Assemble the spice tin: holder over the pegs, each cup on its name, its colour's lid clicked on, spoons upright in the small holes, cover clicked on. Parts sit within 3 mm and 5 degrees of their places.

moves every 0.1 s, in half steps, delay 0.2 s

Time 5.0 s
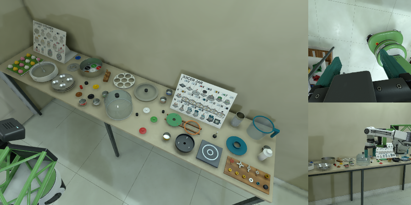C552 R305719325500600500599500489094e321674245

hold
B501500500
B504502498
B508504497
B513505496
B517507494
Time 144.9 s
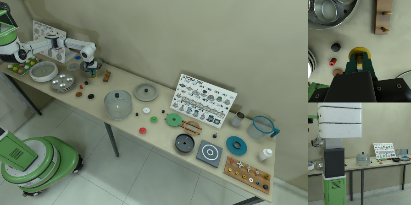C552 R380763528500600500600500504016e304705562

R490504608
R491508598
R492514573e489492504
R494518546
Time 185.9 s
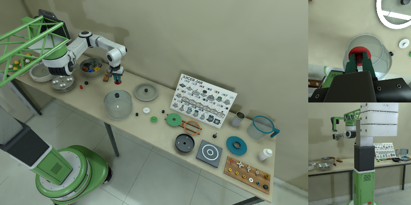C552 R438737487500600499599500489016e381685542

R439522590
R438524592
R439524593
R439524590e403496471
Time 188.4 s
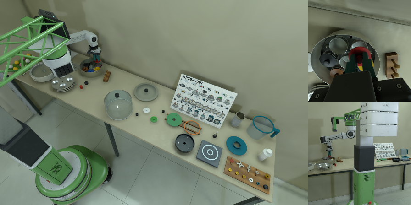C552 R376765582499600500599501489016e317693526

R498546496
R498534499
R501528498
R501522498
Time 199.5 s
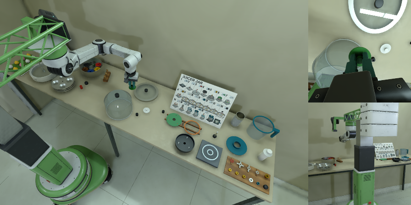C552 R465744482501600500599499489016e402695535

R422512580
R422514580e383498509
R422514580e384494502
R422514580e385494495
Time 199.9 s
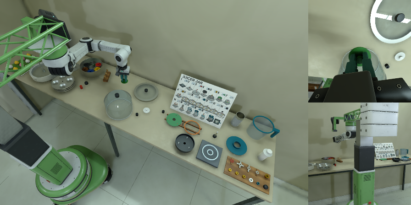C552 R448745499501600500599499489016e377696541

R422514580e389496487
R422514580e395496480
R422514580e402494475
R422514580e407492472
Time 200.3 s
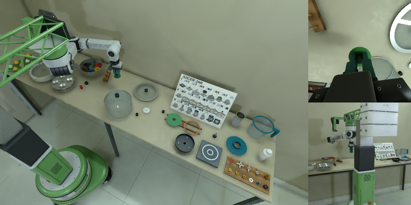C552 R432749517500600500599499489016e352695540

R422514580e416494469
R422514580e424490468
R423514579
R423514579
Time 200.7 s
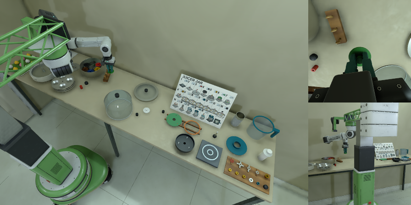C552 R415752534500600499599500489016e332694534

R422514580
R422514580
R422514580e466492478
R423514579e470488482
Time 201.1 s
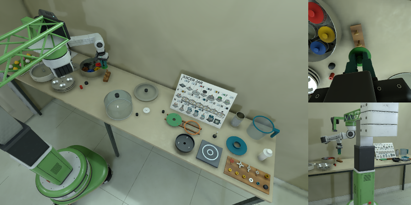C552 R398755551500600499599500489016e319693527

R422514580
R422514580
R423514579
R427518577e500498500
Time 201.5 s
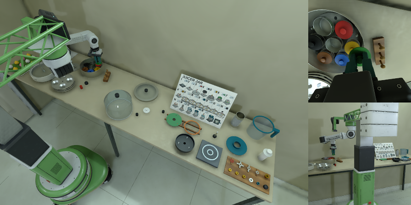C552 R382758568500600499599500489016e313692523

R432522571
R448524553
R469524532
R488516514
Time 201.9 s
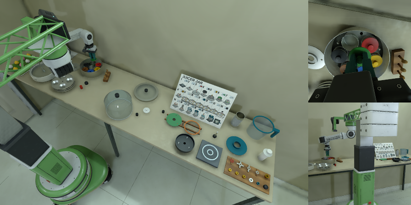C552 R366762584500600499599499489016e313693522

hold
R500498500
R500498500
hold
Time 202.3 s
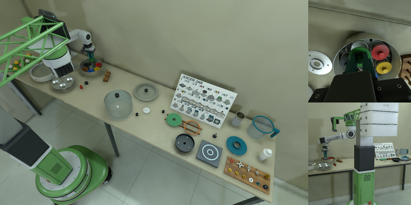C552 R362766589500600500599500489016e314694523

R501512498
R501532498
R500544497
R500540497
R500530500
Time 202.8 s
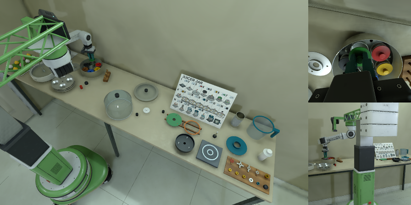C552 R362769589500600500599500489016e314696523

R500522500e504506501
R500520500
R500518500
R501520498500502500500
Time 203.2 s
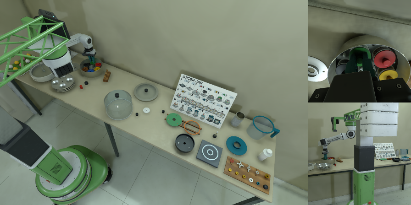C552 R362776588500600500599500489016e315700522

hold
R500518500
hold
hold
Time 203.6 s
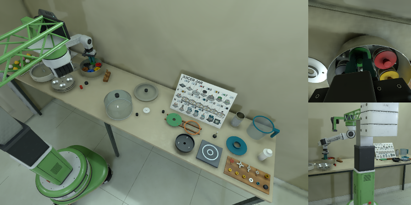C552 R362777588500600500599500488016e316700522

R500510500
R502504501
R502498501
R502494501
hold
R500494500
hold
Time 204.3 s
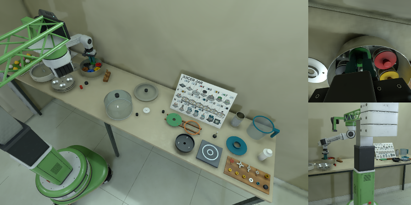C552 R362777588500600499599500488016e316700523

hold
hold
R501504498
R501506498500500500510
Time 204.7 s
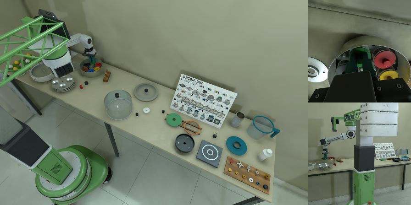C552 R362776589500600500599500488016e316700523

R500506500
hold
hold
hold
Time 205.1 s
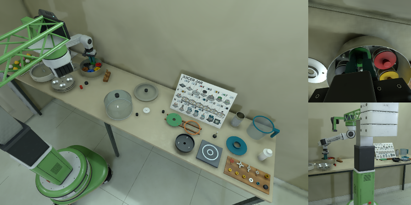C552 R362777588500600499599500488016e316700522

hold
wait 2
R498476499
R501454498
R508446491e486466501
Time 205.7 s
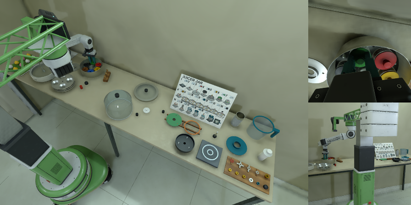C552 R362777589500600500599500488026e316700522

R520452480502500501506
R540458461
R561468439
R573478426498500499500
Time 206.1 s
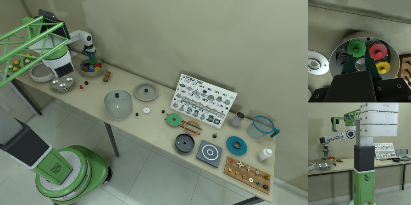C552 R365766586499600501599501488026e313694523

R577484424e506498505
R579488423e512496511
R580488421
R579488423
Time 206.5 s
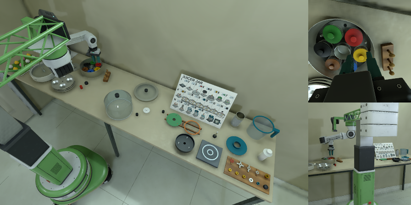C552 R380761570500600501599500488032e313694522

R579488423
R579488423e540506524
R579488423e547504528
R579488423e551506529
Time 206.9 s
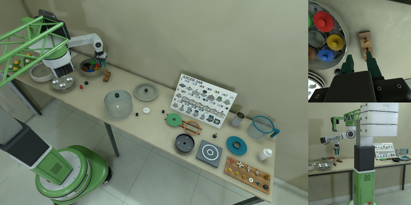C552 R397759554500600500599500488032e318695526

R580490421e561510530
R580488421e571510531
R579488423e578512529
R577488421e583510527
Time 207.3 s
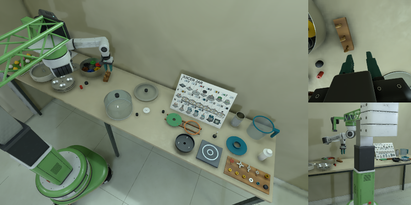C552 R414757537500600500599500488032e329696532

R579488423e591510524
R579488423e599510521
R579488423e603508516
R579488423e610508508
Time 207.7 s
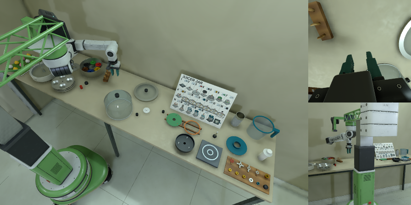C552 R430754521500600500599500488032e347698538

R577488421e609506503
R577488421e613504496
R579488423e614502488
R579490423e613502480
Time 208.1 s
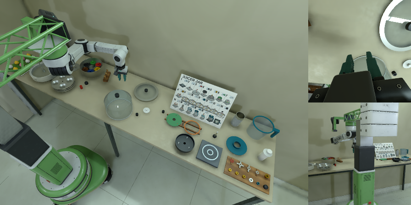C552 R445752506500600500599500488032e370699540

R579492423e612500473
R579494423e608500467
R579498423e605502459
R579506423e600502452
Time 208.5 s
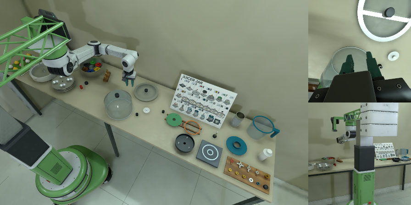C552 R464750488499600500599501488032e394700536

R576514423e594502447
R573530426e584510444
R571546432e573516441
R563564438
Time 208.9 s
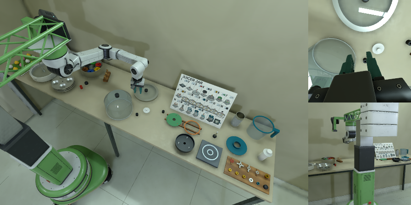C552 R480752471499600500599501488032e416700527

R553578448
R539588462
R524590476
R513576488e504530477
